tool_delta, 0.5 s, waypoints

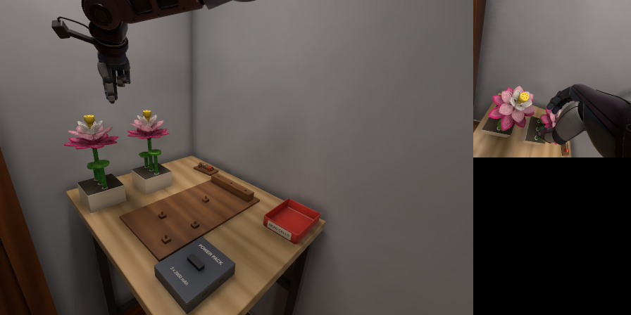R -296 98 571, 0 100 0, -44 0 90, 33, tips 13 16 105, 20 62 106, 6 62 105, -8 34 56, -18 33 50. Base. Camera 402, 3 38 92, 100 -7 0

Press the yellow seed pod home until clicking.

R458477484501500500501t500499500i500500500m500500500r500500499l500500499 B500500500
